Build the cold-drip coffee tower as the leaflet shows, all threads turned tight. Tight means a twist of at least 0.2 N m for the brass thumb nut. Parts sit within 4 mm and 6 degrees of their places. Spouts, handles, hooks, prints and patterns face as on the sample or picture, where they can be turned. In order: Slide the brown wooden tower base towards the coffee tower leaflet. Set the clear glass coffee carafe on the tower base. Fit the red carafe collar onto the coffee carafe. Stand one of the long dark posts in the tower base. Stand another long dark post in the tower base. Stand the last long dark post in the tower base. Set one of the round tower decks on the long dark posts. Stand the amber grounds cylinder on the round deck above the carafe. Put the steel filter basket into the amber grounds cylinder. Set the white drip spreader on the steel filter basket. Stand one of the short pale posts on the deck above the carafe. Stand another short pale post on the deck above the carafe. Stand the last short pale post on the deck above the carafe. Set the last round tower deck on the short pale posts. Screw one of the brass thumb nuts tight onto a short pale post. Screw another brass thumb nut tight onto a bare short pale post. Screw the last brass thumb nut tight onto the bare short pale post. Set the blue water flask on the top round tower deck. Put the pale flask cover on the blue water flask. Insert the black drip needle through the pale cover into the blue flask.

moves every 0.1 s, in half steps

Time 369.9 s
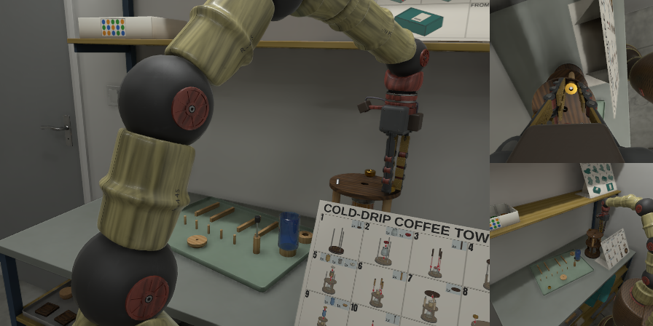C516 R588574465500600500431500428026e510477397

R496496498502614503500
R496496498501616502500
R497496499501616502500
R497496499501614502500
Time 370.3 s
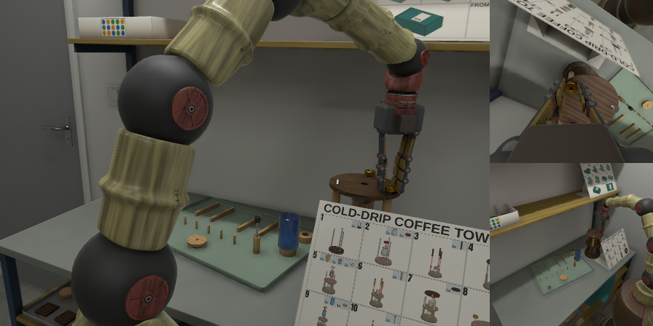C516 R588574465500600500400500502026e510477397

R497496499501614502500
R497496499501608502500
R497496499501570502500
hold
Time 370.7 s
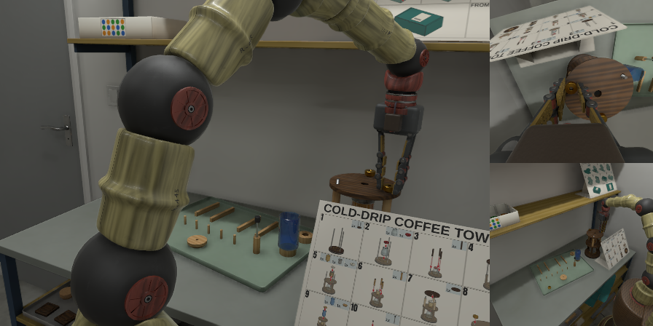C516 R588574465500600501419500559026e510477397

hold
hold
R496496498500500500511
R496496498500498500500
R496496498500490500500
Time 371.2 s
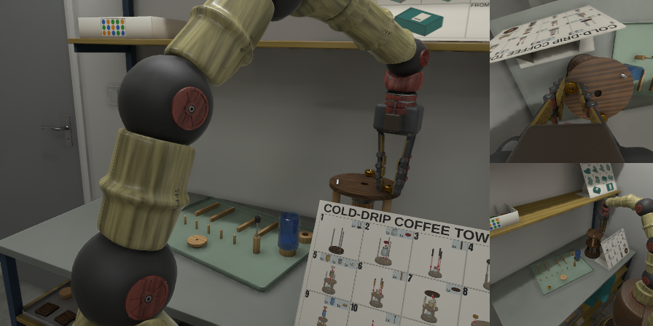C516 R588574465500600500419500558030e510477397

R498496497500478500500
R498496497502444499500
R499496498502408499500
R498496497499390498500
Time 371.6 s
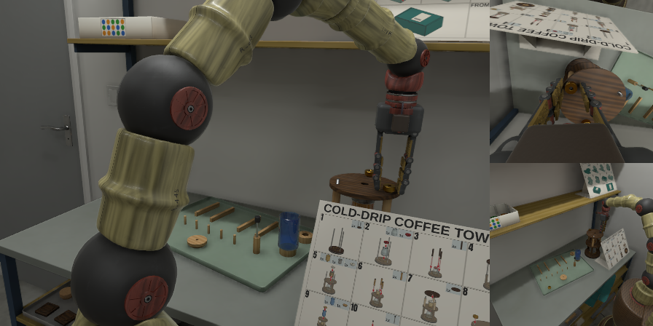C516 R588573465500600501401500514037e510477396

R497496499499386498500
R497496499501386497500
R496496498501386497500
R497496495499386498500
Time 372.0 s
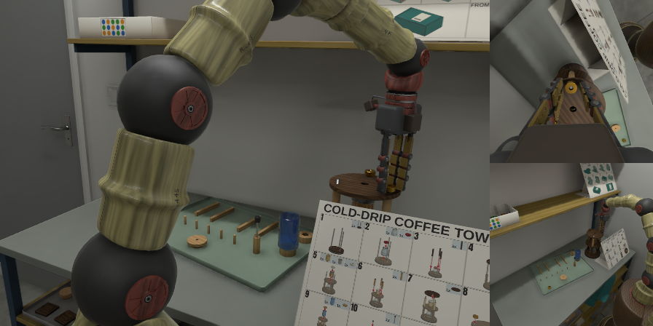C516 R588573465500600501422501437037e510477396

R498496497499386498500
R499496498499386498500
R497498499501386497500
R496496498501386497500
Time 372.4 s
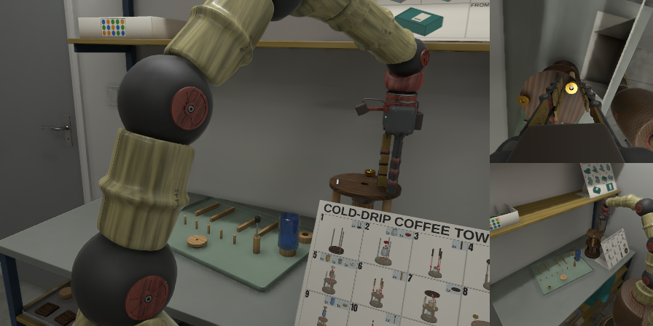C516 R588574465500600501493501400037e510477397

R496496498499386498500
R498496497499386498500
R499498498499386498500
R499496498499386498500
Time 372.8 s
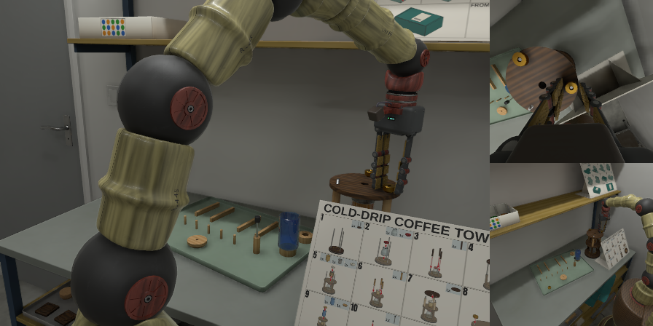C516 R588574465500600501568500427037e510477397

R497496499501386497500
R496496498501386497500
R496496498499386498500
R498496497499386498500
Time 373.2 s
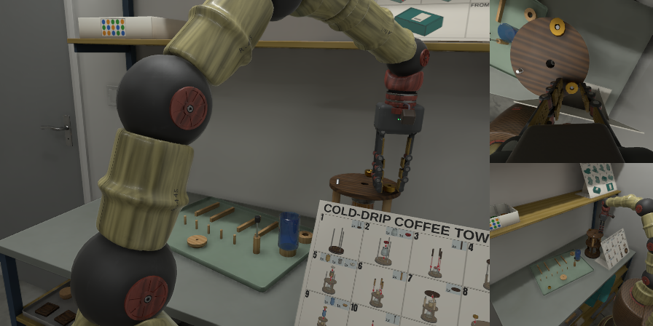C516 R588573465500600501600500500037e510477397

R499498498499386498500
R498498497501386497500
R496496498501386497500
R496494498501386497500
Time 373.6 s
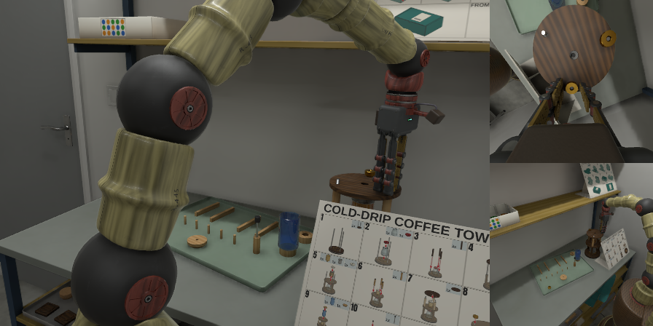C516 R588574465500600501568499573037e510477396

R497496499499384498500
R497496499499386498500
R497498499499386498500
R498496497501386497500
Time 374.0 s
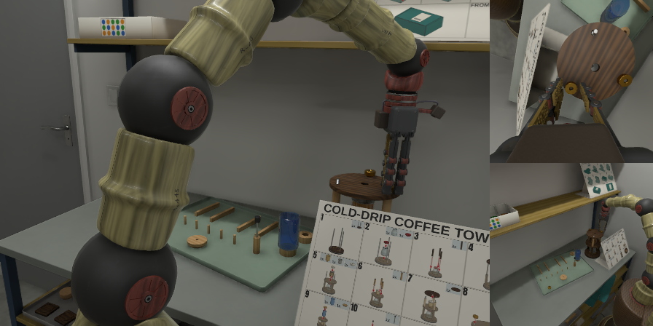C516 R588574465500600501493500600037e510477397

R498496497501394497500
R496494498500432500500
R496496498500472500500
hold
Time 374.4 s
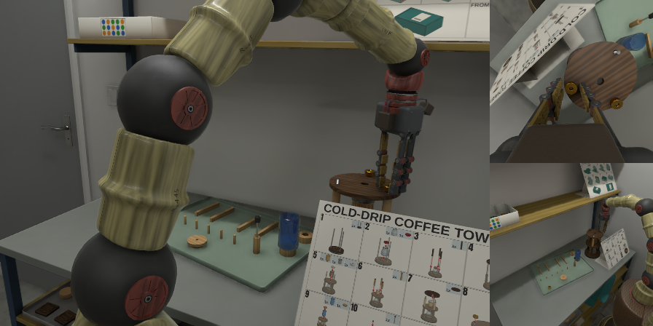C516 R588574465500600501453499588037e510477397

hold
R498496497500502500481
R499496498500504500500
R497496499500506500500
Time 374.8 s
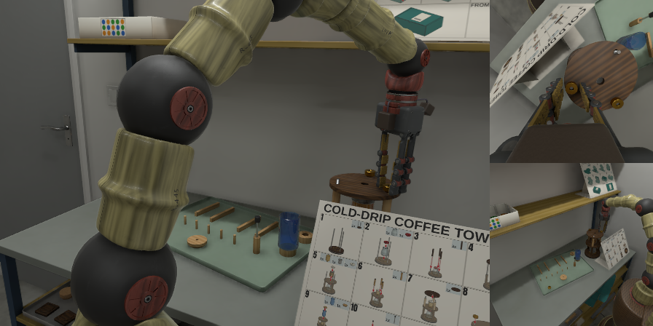C516 R588573465500600501455499589037e510477397

R497496499500514500500
R496496498500552500500
R498496497500590500500
R496496498501610502500
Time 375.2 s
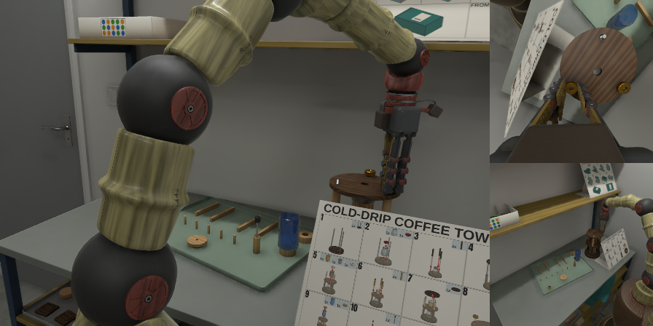C516 R588574465500600501497499600026e510477397

R496496498501614502500
R496496498501616502500
R496496498501616502500
R496496498501616502500
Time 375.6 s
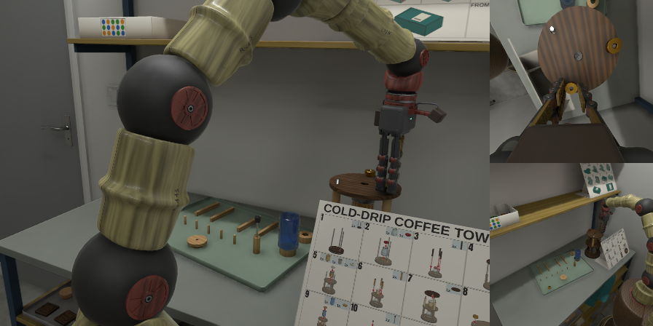C516 R588574465501600501572499570026e510477397

R496496498502614503500
R495496496502614503500
R495496496501616502500
R496496498499616503500
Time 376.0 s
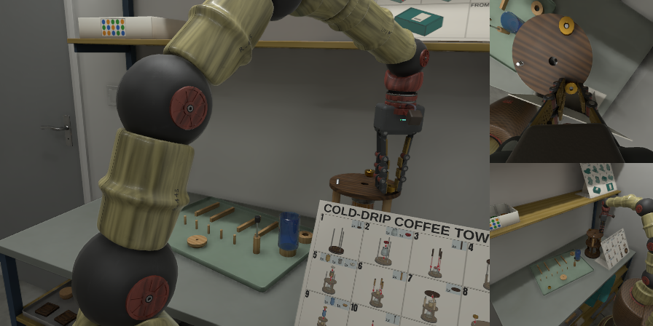C516 R588574465501600501600499494026e510476396

R496496498501614504490
R496496498502614503500
R496496498501616502500
R494496499501616502500
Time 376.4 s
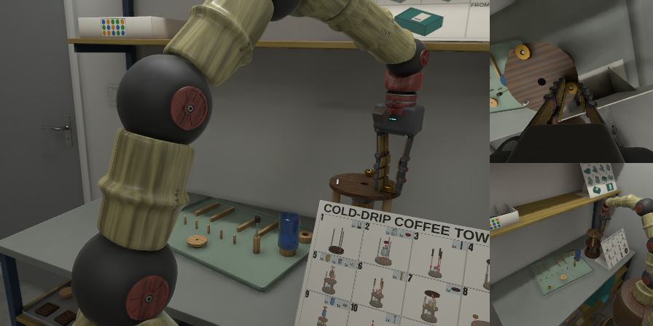C516 R588574465501600501563500423026e510477396

R494496499502616503500
R494496499502614503500
R496496498502614503500
R496496498502616503500
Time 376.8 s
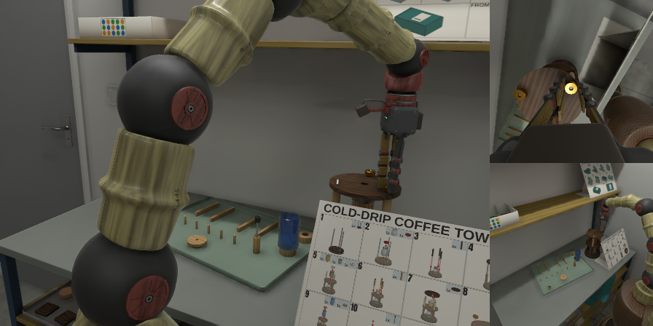C516 R588574465501600500486500401026e510477397

R496496498502616503500
R496496498501614502500
R496496498501614502500
R496496498501616502500
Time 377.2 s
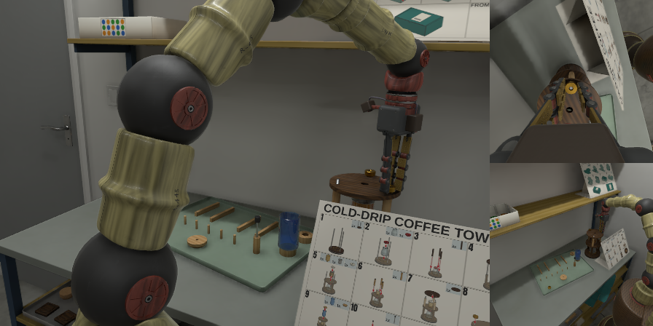C516 R588574465500600500418500443026e510477397

R497496499501616502500
R497496499501614502500
R496496498501614502500
R496496498501616502500
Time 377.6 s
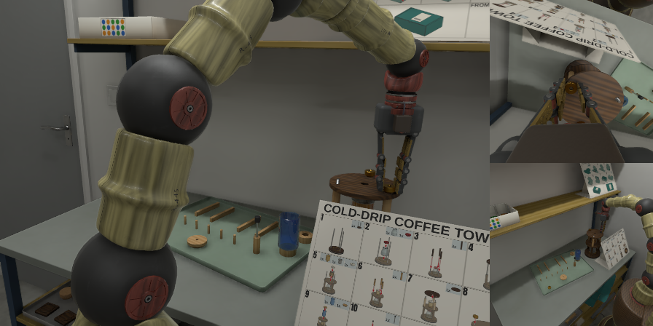C516 R588574465501600501402500522026e510477397

R496496498501608502500
R496496498501570502500
Re511498509
hold
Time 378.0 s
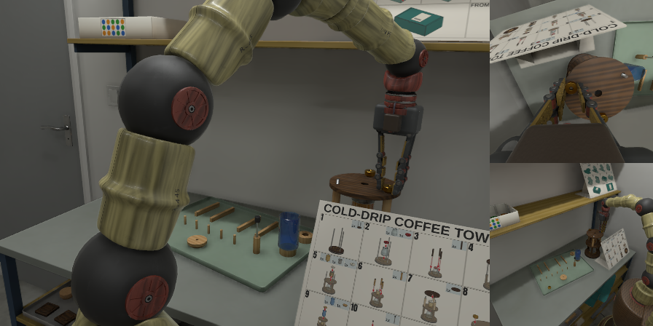C516 R588574465501600501419500559026e510476397

R496496498501500502500
R496496498501500502511
hold
R496496498500496500500
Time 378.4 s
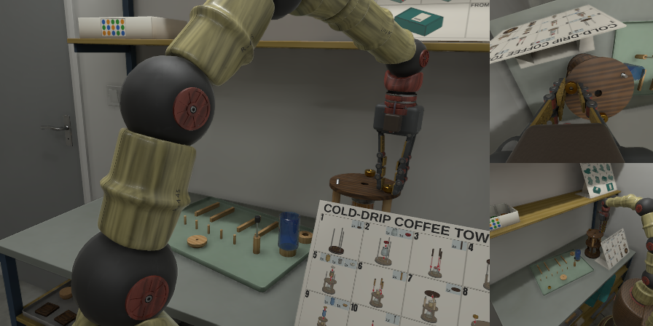C516 R588574465501600501419500559026e510476397

R496496498500490500500
R496496498500478500500
R499496498500446500500
R499496498500412500500
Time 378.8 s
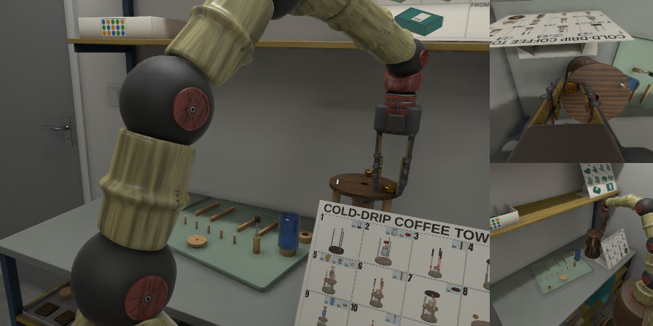C516 R588574465500600501406500535037e510476397

R499496498500396500500
R498496497501392497500
R498496497501392497500
R496494498501390497500
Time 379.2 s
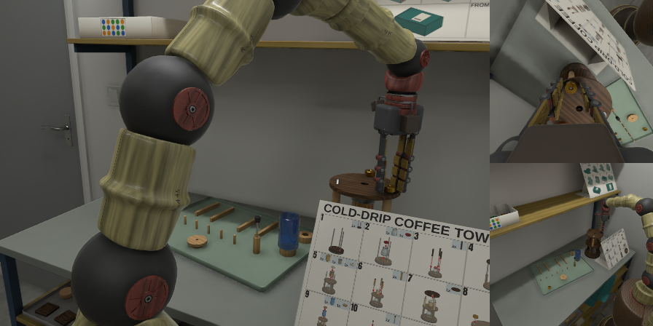C516 R588574465500600501409501459037e510476396

R497496499499390498500
R499496498499392498500
R499498498499392498500
R498496497501392497500
